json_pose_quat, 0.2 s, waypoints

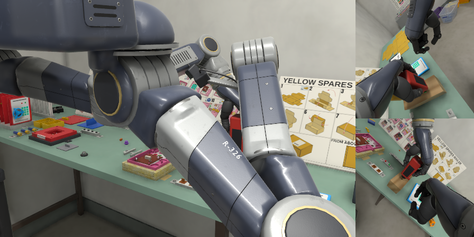R 340 -300 177, 0 0 -100, 98 17 0, 4, tips 18 33 106, 18 61 108, 6 44 74, -10 40 66, -21 39 59. L 440 -224 172, 0 0 -100, -1 100 0, 36, tips 17 -21 124, 21 -72 125, 4 -72 125, -13 -71 122, -28 -68 110. Base. Camera -261 -525 428, 79 55 -27, 57 -82 -1
{"right": {"position": [0.340, -0.300, 0.177], "rotation": [0.000, 0.643, 0.766, 0.001], "gripper": 0.004, "thumb": [0.018, 0.033, 0.106], "index": [0.018, 0.061, 0.108], "middle": [0.006, 0.044, 0.074], "ring": [-0.010, 0.040, 0.066], "little": [-0.021, 0.039, 0.059]}, "left": {"position": [0.440, -0.224, 0.172], "rotation": [0.001, -0.007, 1.000, 0.001], "gripper": 0.036, "thumb": [0.017, -0.021, 0.124], "index": [0.021, -0.072, 0.125], "middle": [0.004, -0.072, 0.125], "ring": [-0.013, -0.071, 0.122], "little": [-0.028, -0.068, 0.110]}, "base": [0.000, 0.000, 0.000]}

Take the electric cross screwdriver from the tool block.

{"right": {"position": [0.339, -0.300, 0.177], "rotation": [0.001, 0.646, 0.763, 0.001], "thumb": [0.018, 0.032, 0.106], "index": [0.019, 0.061, 0.108], "ring": [-0.010, 0.041, 0.065]}, "left": {"position": [0.440, -0.225, 0.183], "rotation": [0.001, 0.001, 1.000, 0.001], "gripper": 0.021, "thumb": [0.019, -0.063, 0.107], "index": [0.020, -0.046, 0.117], "middle": [0.005, -0.058, 0.121], "ring": [-0.012, -0.065, 0.120], "little": [-0.027, -0.068, 0.110]}}
